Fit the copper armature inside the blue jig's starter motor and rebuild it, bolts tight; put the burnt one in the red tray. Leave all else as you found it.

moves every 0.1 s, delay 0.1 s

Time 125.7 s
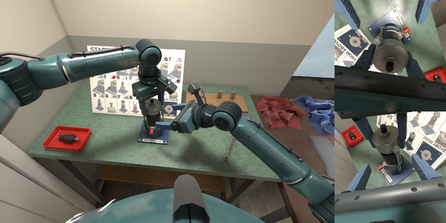C546 R499597344427550547555500584090e593593270 L487601352500600500422500438062e422543315 E506546

hold
hold
L500502499
L500504499
L500503500
hold
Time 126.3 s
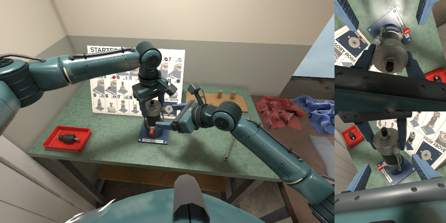C546 R499597344427550547555500584090e593593270 L487603352500600500422500438062e422544315 E506546

hold
hold
L500501500
L500503500
L500504500
L500503500
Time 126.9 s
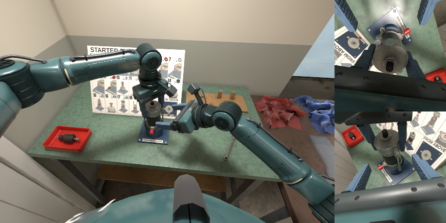C546 R499597344427550547555500584090e593593270 L487604352500600500422500438062e422545315 E506546

hold
hold
hold
hold
L500501500
